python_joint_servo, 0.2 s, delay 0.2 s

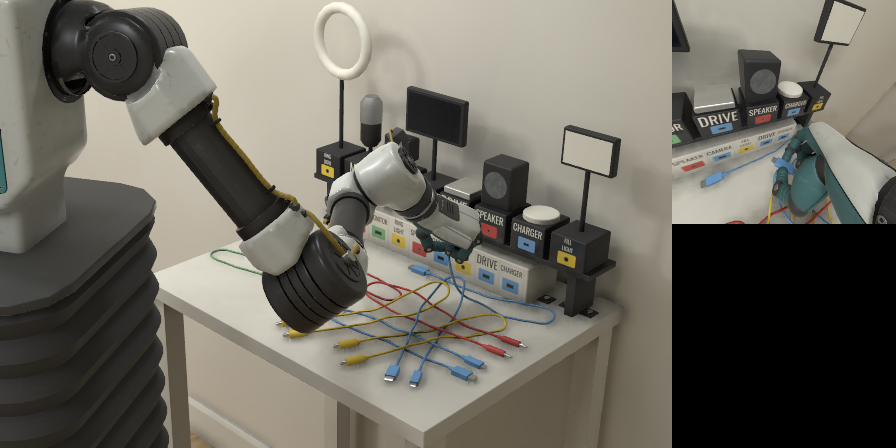R joints -9 41 104 3 -68 100, 428 -495 91, 41 11 -91, 27 -96 0, 2, tips 18 34 106, 19 57 108, 6 45 63, -10 43 56, -22 42 51. Torso joints 422. Base. Camera -1067 -713 809, 88 24 -41, 26 -96 1
arm.servo_j([-0.165, 0.713, 1.821, 0.044, -1.178, 1.740])
arm.gripper.move(0.002)
arm.move_thumb(0.018, 0.034, 0.106)
arm.move_index(0.019, 0.057, 0.108)
arm.move_middle(0.006, 0.045, 0.063)
arm.move_ring(-0.010, 0.043, 0.056)
arm.move_little(-0.022, 0.042, 0.051)
torso.move(0.422)
base.move(0.000, 0.000, 0.000)

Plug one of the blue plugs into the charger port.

arm.servo_j([-0.093, 0.656, 1.755, -0.068, -1.315, 1.918])
arm.gripper.move(0.000)
arm.move_thumb(0.019, 0.045, 0.100)
arm.move_index(0.022, 0.045, 0.101)
arm.move_middle(0.006, 0.044, 0.063)
arm.move_ring(-0.010, 0.042, 0.056)
arm.move_little(-0.021, 0.041, 0.051)
